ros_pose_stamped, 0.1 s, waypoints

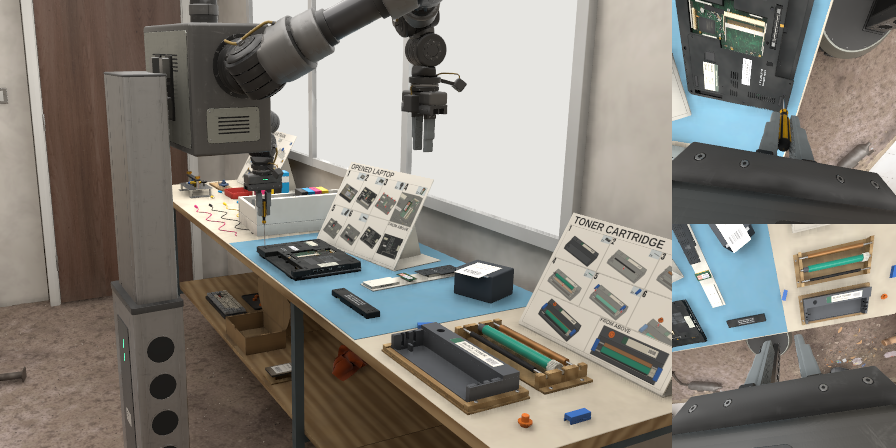R 449 -291 1242, 0 0 -100, -1 -100 0, 30. L 364 426 955, 1 0 -100, -100 5 -1, 14. Base. Camera -498 -1609 1457, 47 85 -24, 88 -48 0
right_pose: {position: {x: 0.4487, y: -0.2909, z: 1.2417}, orientation: {x: 1.000, y: -0.003, z: 0.001, w: 0.000}}
right_gripper: {position: 0.0299}
left_pose: {position: {x: 0.3645, y: 0.4264, z: 0.9549}, orientation: {x: -0.689, y: 0.725, z: -0.002, w: 0.003}}
left_gripper: {position: 0.0136}
base: {forward: 0.0000, left: 0.0000, turn_left: 0.000}

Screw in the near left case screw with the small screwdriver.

right_pose: {position: {x: 0.4495, y: -0.2912, z: 1.2414}, orientation: {x: 1.000, y: -0.006, z: -0.003, w: 0.001}}
left_pose: {position: {x: 0.3648, y: 0.4277, z: 0.9567}, orientation: {x: -0.701, y: 0.714, z: -0.001, w: -0.002}}
left_gripper: {position: 0.0000}
base: {forward: 0.0000, left: 0.0000, turn_left: -0.001}
